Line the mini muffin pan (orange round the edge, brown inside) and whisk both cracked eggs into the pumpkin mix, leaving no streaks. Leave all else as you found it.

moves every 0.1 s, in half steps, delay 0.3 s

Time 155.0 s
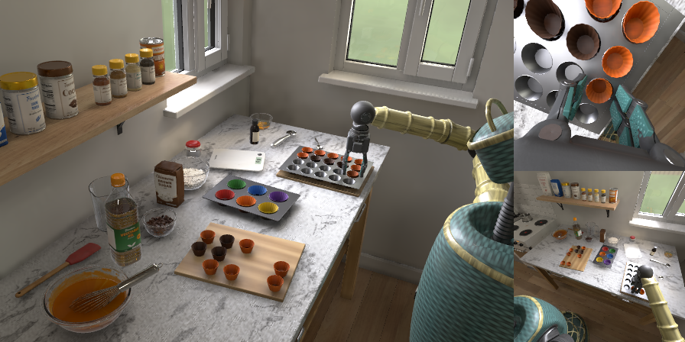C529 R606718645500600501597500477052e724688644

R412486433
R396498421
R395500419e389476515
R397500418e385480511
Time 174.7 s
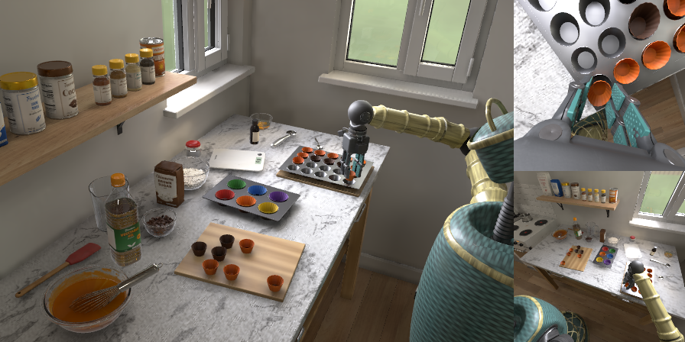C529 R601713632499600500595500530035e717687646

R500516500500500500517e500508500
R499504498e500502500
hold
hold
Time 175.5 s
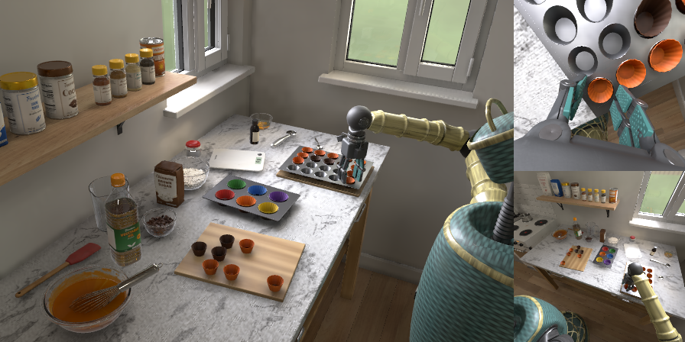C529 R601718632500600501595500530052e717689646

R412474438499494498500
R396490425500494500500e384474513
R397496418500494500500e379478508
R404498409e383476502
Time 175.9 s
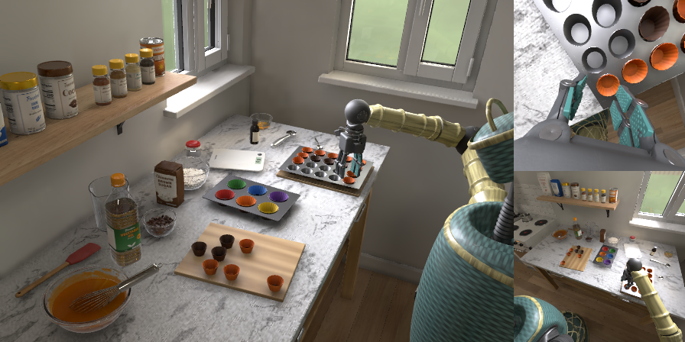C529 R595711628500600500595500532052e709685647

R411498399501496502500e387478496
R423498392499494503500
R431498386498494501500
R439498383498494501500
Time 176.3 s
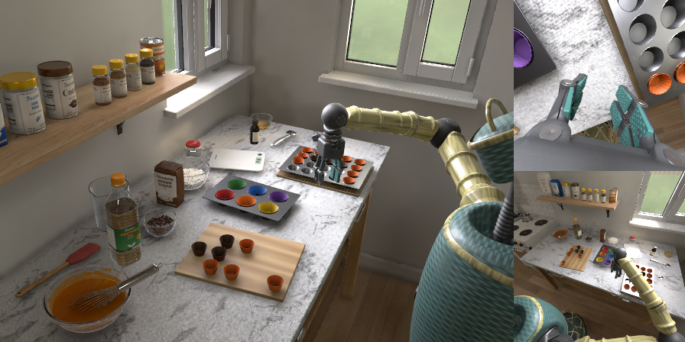C529 R573710610501600500593499536052e684679649

R443498379500494500500e396482477
R450498378501494502500
R451498377498494501500
R452498375498494501500e397476457
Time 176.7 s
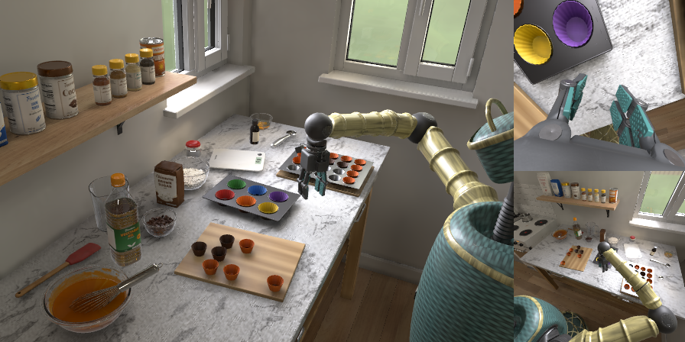C529 R559709589501600500592499539052e660673645

R452498375498494501500e394482452
R453498376498494501500e398478446
R455496376498494501500e400480441
R457496375498494501500e399482432
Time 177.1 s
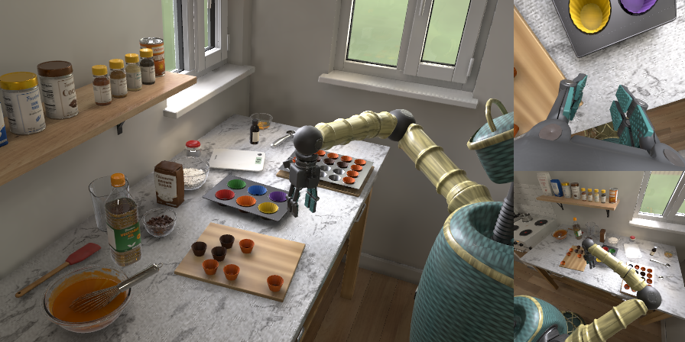C529 R547709558501600500590499544052e636668637

R455498376500494500500e403480426
R455500376500494500500e404484419
R457498375498492501500e410488417
R458500377e417488414
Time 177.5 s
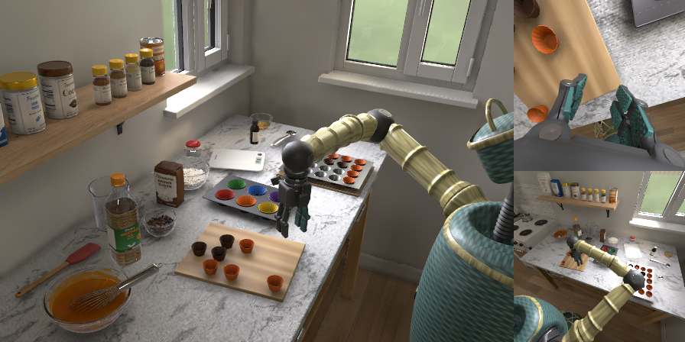C529 R539708534501600500588499548052e614663623

R463504383499496503500e427490416
R480526417
R495546459
R502540488
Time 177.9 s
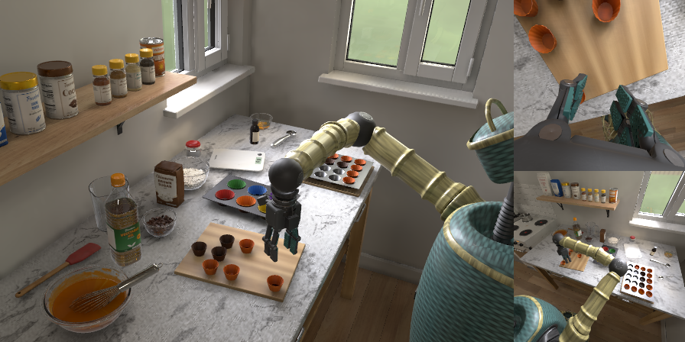C529 R528708504501600500585499552052e593659604

R500520500
R500506500
R500502500
hold
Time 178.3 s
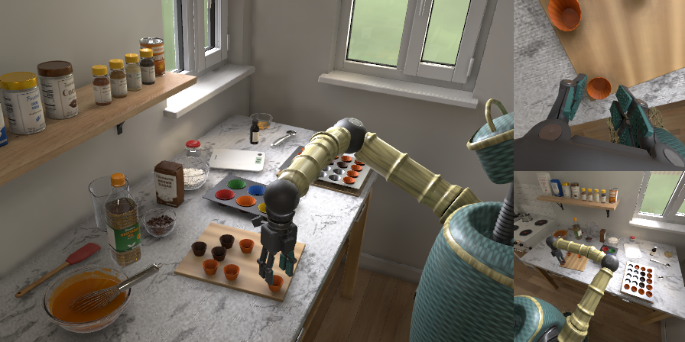C529 R526715492501600500585499553052e586661596

hold
hold
hold
hold
R501500502
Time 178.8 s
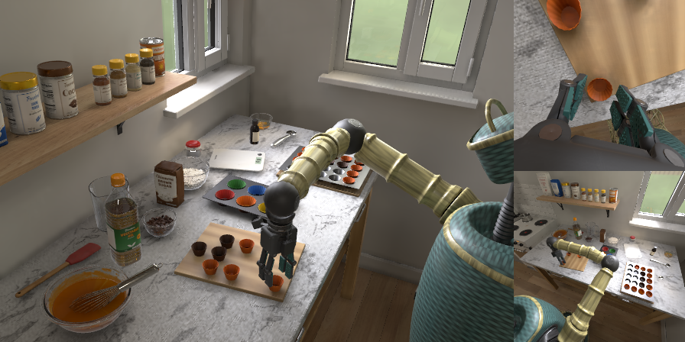C529 R526716492500600500585500553052e586662596

hold
hold
hold
R502514499
R502528499
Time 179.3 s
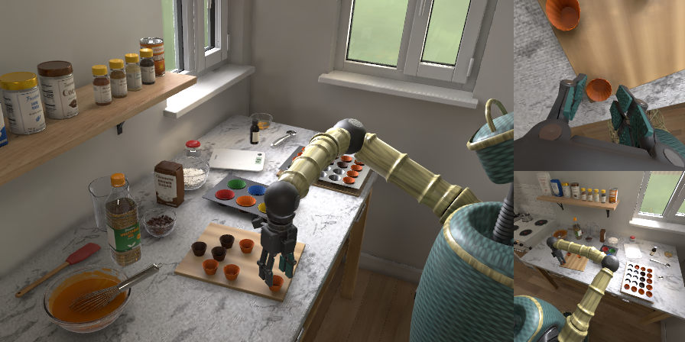C529 R526716492500600500585500553052e586662596

R500526500
R500514500
hold
hold
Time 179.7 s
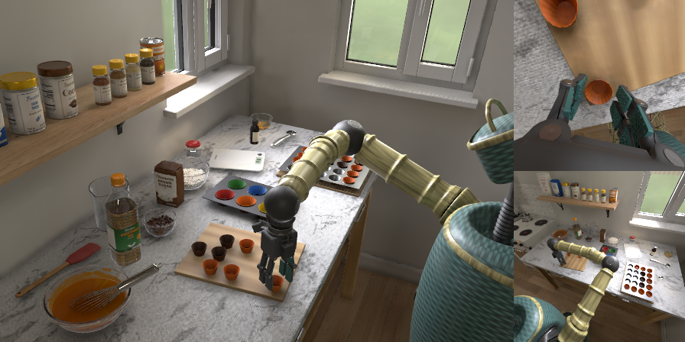C529 R526720492500600500585500553052e586663597

R500500500500500500485
hold
hold
hold
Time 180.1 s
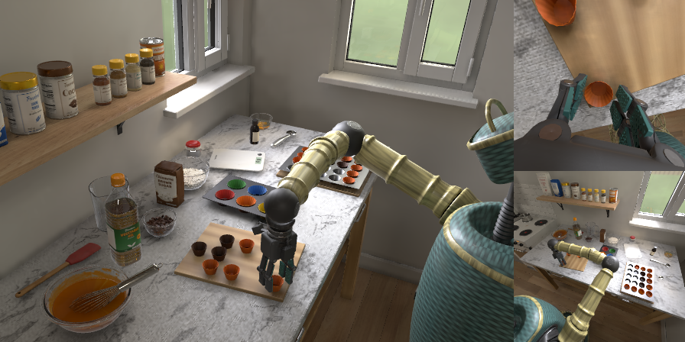C529 R526721492500600500585500553052e585664597

hold
R499500498500500500496
hold
hold
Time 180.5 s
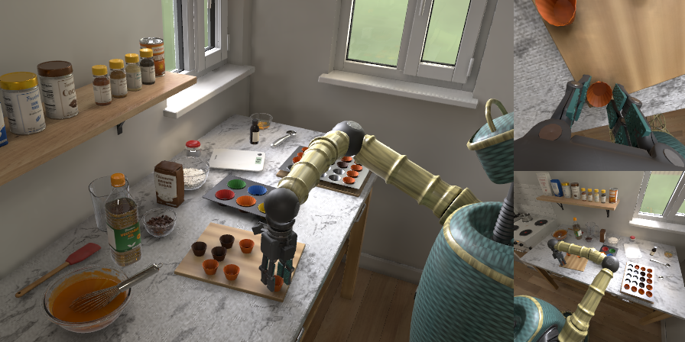C529 R526721492500600500585500553039e585664597

R500502500500500500496
R500502500500500500490
R500502500500500500510
R500488500500500500497
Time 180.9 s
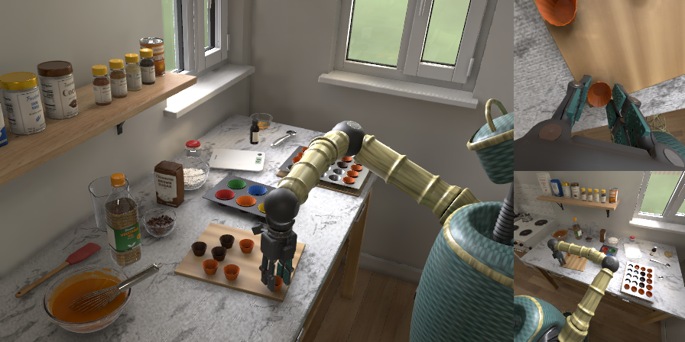C529 R526721492500600500585500553037e585664597

R500466500
R504440514500500500497
R508424538500500500497
R510438570500500500500e542486543
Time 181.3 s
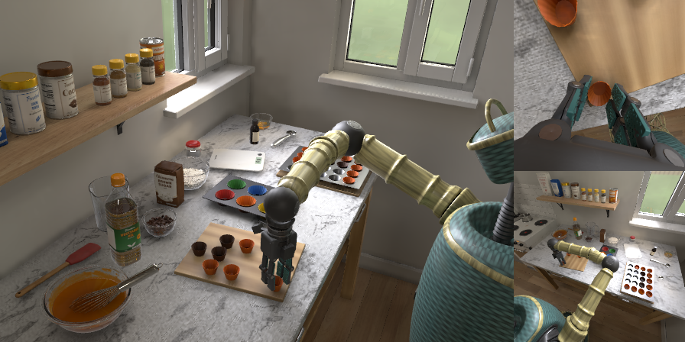C529 R526719492500600500585500553036e586664597

R517476599
R523504619
R527508623
R534508620502498499500
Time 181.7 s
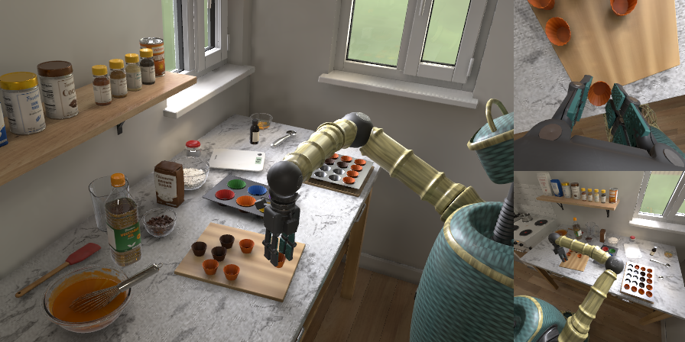C529 R528706503500600500585500553035e592658601

R540508618e586526574
R544506616e589528570
R548504616e596524565
R549500614502498499500e600520559
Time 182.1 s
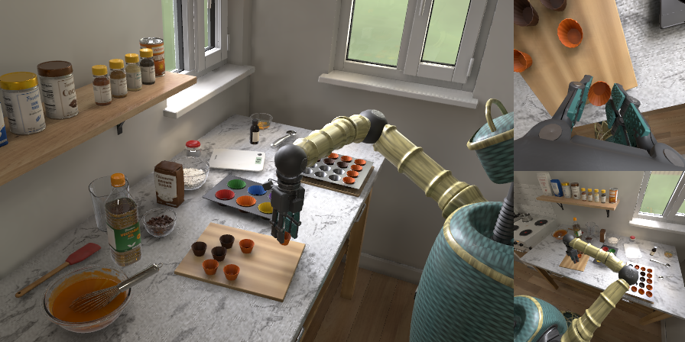C529 R534708529500600500584500554035e609662619

R553500612e601520552
R555500611e603520547
R558502610e605522542
R558500610500498500500e605522535
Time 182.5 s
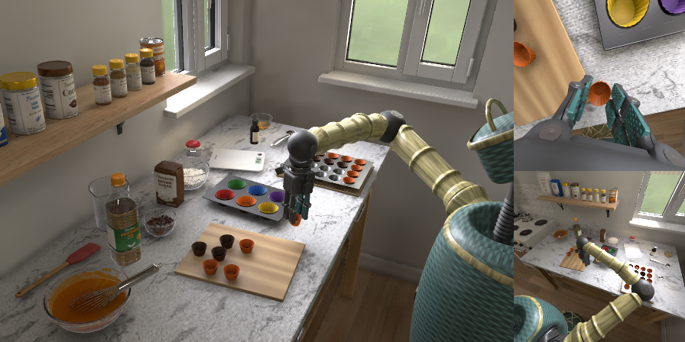C529 R544708555500600500584500555035e630668634

R558498610e604520529
R558498610e602522524
R558500610e599522518
R558500610e595522513
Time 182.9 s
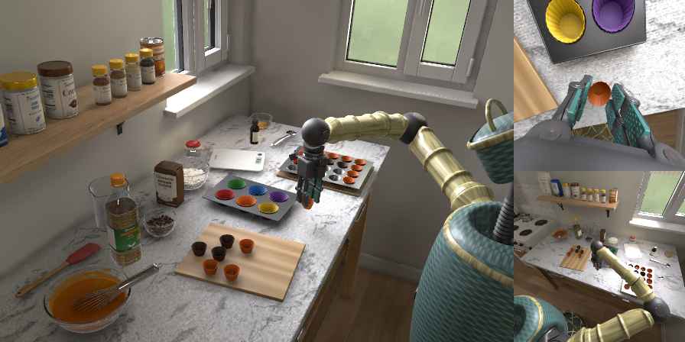C529 R557709579500600499583501555035e653673644

R558498610502498499500e591522509
R558498610e587520504
R558496610e583520501
R558494608e575518498
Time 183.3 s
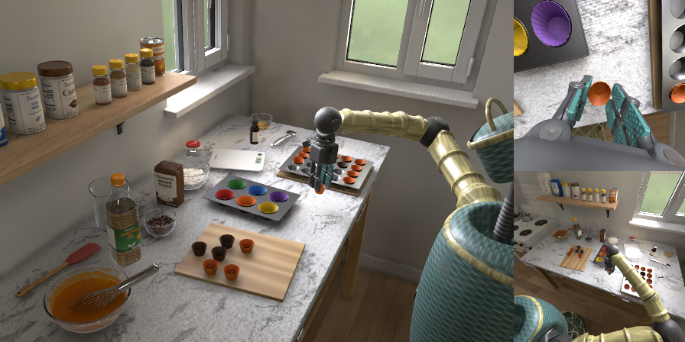C529 R570709604500600499583501556035e676678648

R557490606502498499500
R549500583
R531522547
R512532519
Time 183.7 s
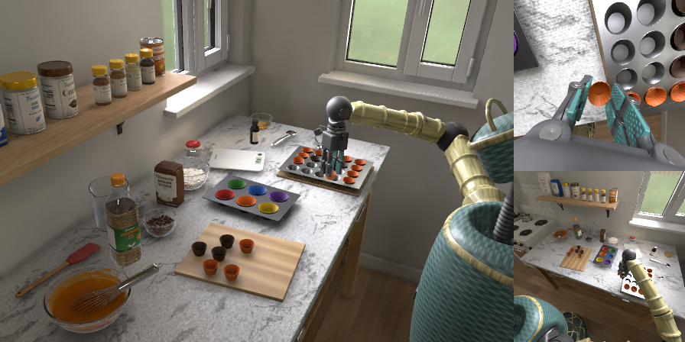C529 R582708628500600499583501556035e695683649

R502522506
R499510498
hold
R497500499
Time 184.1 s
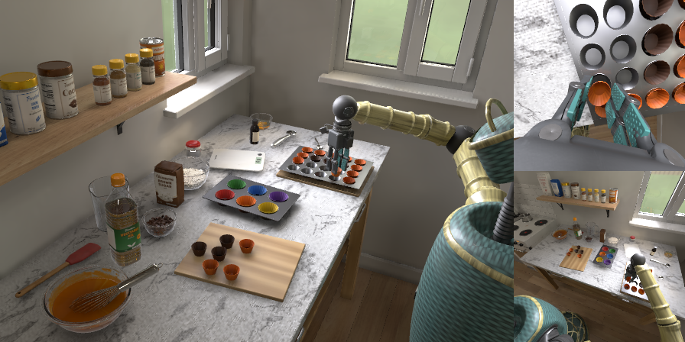C529 R588712638500600499582501557035e704686648

hold
hold
hold
hold
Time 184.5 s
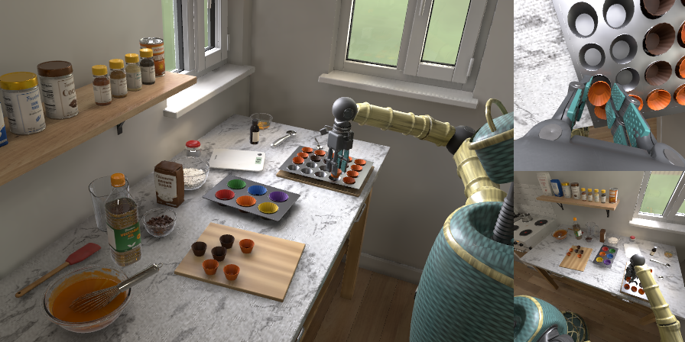C529 R588713638500600500582500557035e704686648

hold
R498500496
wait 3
R501514497
R499526498
R499524498
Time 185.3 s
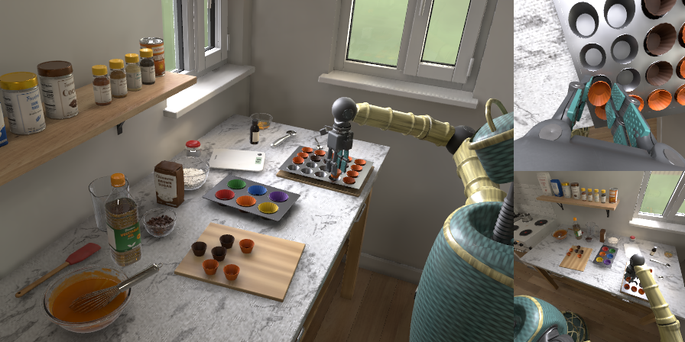C529 R588713638500600500582500557035e704686648

R499514498500500500517
hold
hold
hold
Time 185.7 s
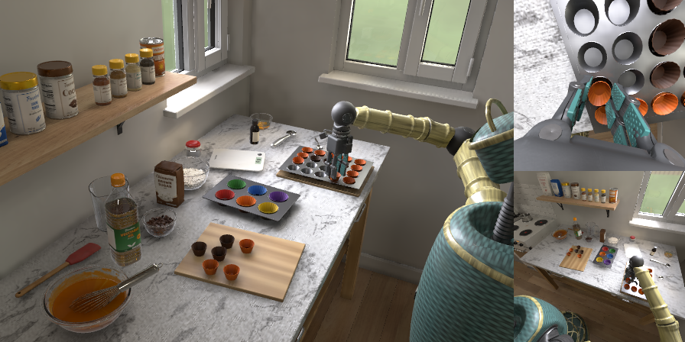C529 R588717638500600500582500557035e705687648

R499496498
R492478492
R481460480
R452466453e441482506
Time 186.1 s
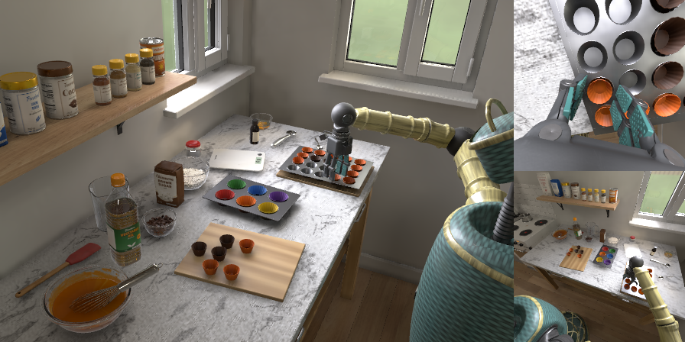C529 R588718638500600500582500557052e705688648

R423486428e412486508
R407498416e393484505
R406500412500498500500e393482500
R407498411e391482495
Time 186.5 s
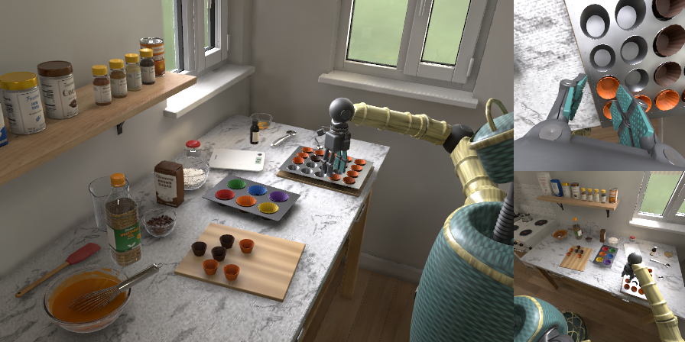C529 R583712633500600500582500557052e699685649

R407500411e389482489
R406500412e389484485
R406500412498498501500
R407498411
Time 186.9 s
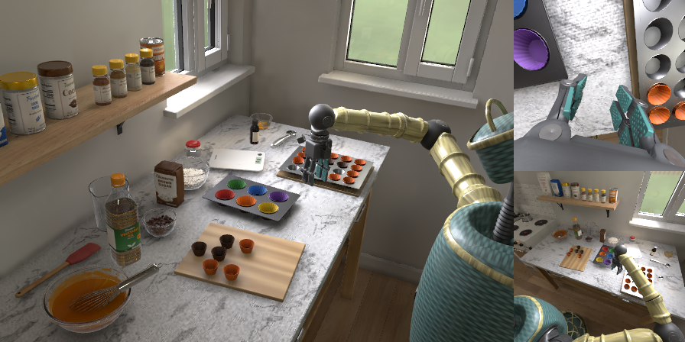C529 R563712614500600500582499558052e675681649

R408498413
R406498414501498502500e390492462
R406500414
R406500414
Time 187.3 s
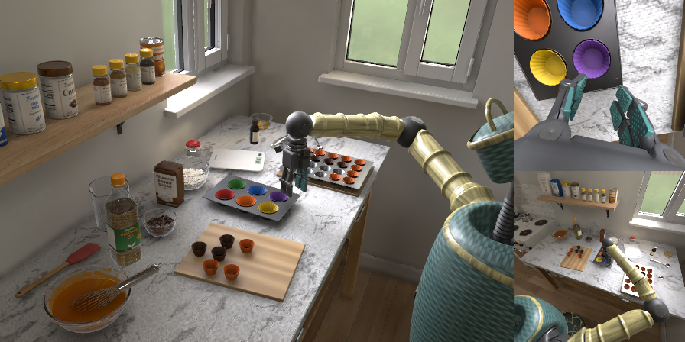C529 R543712595501600500581499558052e650677644

R408498413
R407498411e397492438
R406500414e400498434
R404500415501498502500
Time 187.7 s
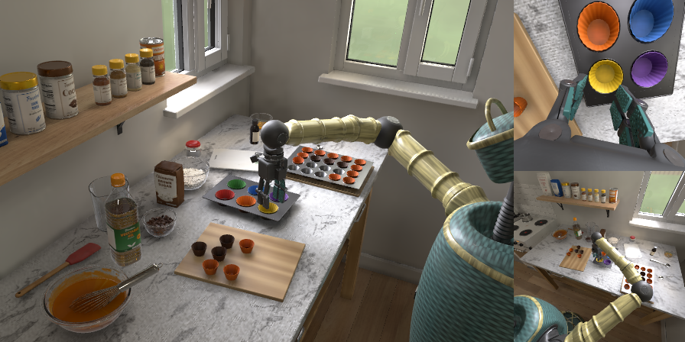C529 R523712576501600500581499559052e626674634

R406498414
R408500413
R407500416499498503500
R407500416
